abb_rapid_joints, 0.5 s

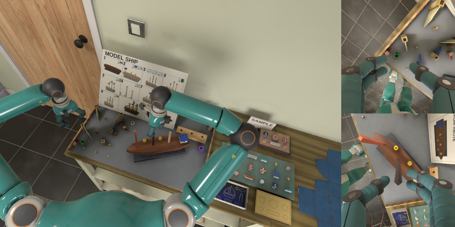R joints 146 76 -87 115 122 -90 99, 416 -152 1047, 2 5 -100, 87 -49 -1, 29, tips 0 -24 145, 12 23 147, -12 22 146. L joints 127 78 -81 106 -70 94 -13, 487 220 984, 1 0 -100, 35 -94 0, 40, tips 0 29 146, 12 -28 147, -12 -27 147. Torso joints 378. Base. Camera -24 -144 1839, 55 -8 -83, -2 -100 8
T_ROB_R: MoveAbsJ [145.7,76.0,-87.3,115.2,122.3,-90.5,99.2], vmax, fine, tool0;
T_ROB_R: g_MoveTo 29.3;
T_ROB_R: Set_thumb [0.0,-23.8,145.2];
T_ROB_R: Set_index [11.5,22.7,146.5];
T_ROB_R: Set_middle [-11.5,22.4,146.3];
T_ROB_L: MoveAbsJ [127.4,77.8,-80.6,106.3,-70.4,93.8,-12.6], vmax, fine, tool0;
T_ROB_L: g_MoveTo 39.7;
T_ROB_L: Set_thumb [0.0,29.2,145.6];
T_ROB_L: Set_index [11.5,-27.7,146.6];
T_ROB_L: Set_middle [-11.5,-27.4,146.7];
Set_torso [378.2];
Set_base [0.0,0.0,0.0];

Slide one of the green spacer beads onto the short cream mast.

T_ROB_R: MoveAbsJ [146.3,90.8,-87.4,118.0,121.0,-94.7,95.3], vmax, fine, tool0;
T_ROB_R: g_MoveTo 29.4;
T_ROB_R: Set_thumb [0.0,-24.0,145.2];
T_ROB_R: Set_index [11.5,22.6,145.8];
T_ROB_R: Set_middle [-11.5,22.5,146.2];
T_ROB_L: MoveAbsJ [127.4,77.8,-80.6,106.3,-70.4,93.8,-12.7], vmax, fine, tool0;
T_ROB_L: g_MoveTo 40.1;
T_ROB_L: Set_thumb [0.0,29.0,145.2];
T_ROB_L: Set_index [11.5,-27.4,146.2];
T_ROB_L: Set_middle [-11.5,-27.1,146.2];
Set_base [0.0,-0.1,0.0];
